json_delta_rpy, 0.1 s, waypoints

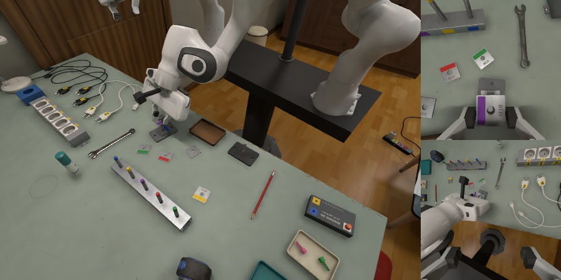R 620 -183 330, 25 37 -90, 24 -92 -31, 80. L 689 11 75, 50 0 -87, 0 -100 0, 39. Camera 919 492 539, -45 -47 -76, -71 70 -1

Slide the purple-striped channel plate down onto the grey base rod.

{"right": {"position": {"x": 0.1, "y": 0.0, "z": 0.0}}, "left": {"position": {"x": -0.7, "y": 0.4, "z": -6.0}, "rotation": {"roll": -0.1, "pitch": -0.3, "yaw": -0.1}, "grip": 0.01}}
